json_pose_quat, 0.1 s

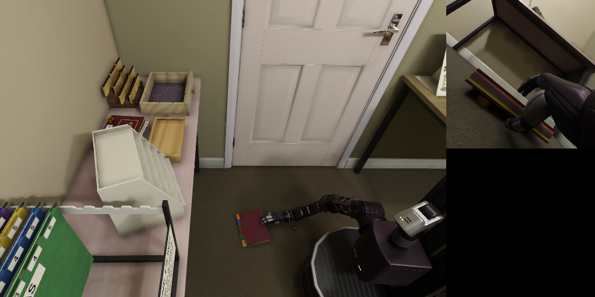R 426 -346 43, 77 21 -60, 59 15 80, 55, tips 13 5 104, 20 73 105, 5 73 105, -8 34 56, -18 33 50. Base. Camera 660 471 1466, 3 -71 -70, -100 -8 3
{"arm": {"position": [0.426, -0.346, 0.043], "rotation": [0.270, 0.547, 0.709, 0.353], "gripper": 0.055, "thumb": [0.013, 0.005, 0.104], "index": [0.020, 0.073, 0.105], "middle": [0.005, 0.073, 0.105], "ring": [-0.008, 0.034, 0.056], "little": [-0.018, 0.033, 0.050]}, "base": [0.000, 0.000, 0.000]}

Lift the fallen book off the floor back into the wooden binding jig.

{"arm": {"position": [0.429, -0.345, 0.039], "gripper": 0.056}}
